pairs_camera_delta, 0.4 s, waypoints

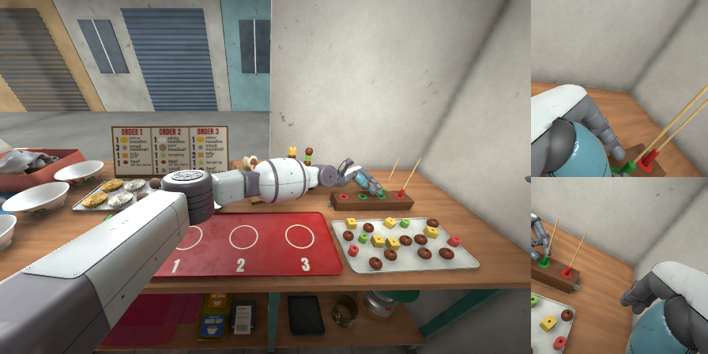R 648 39 368, 0 83 56, 17 -55 82, 119, tips 21 -14 152, 30 130 154, 6 130 155. L 442 47 699, 82 56 -8, -41 50 -76, 8, tips 21 -38 153, 23 -78 155, 8 -54 93. Base. Head 10 34. Camera 507, 0 -83 -56

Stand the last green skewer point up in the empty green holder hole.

R: position x=-1 y=+0 z=+0 rotation rx=+0.0 ry=+0.0 rz=+0.0 thumb thumb_x=+0 thumb_y=+0 thumb_z=+0 | L: position x=-150 y=+13 z=-27 rotation rx=+10.9 ry=+2.0 rz=+9.6 thumb thumb_x=+0 thumb_y=+0 thumb_z=+0 index index_x=+0 index_y=+0 index_z=+0 middle middle_x=+0 middle_y=+0 middle_z=+0 | base forward=+0 left=+0 turn_left=+0.0
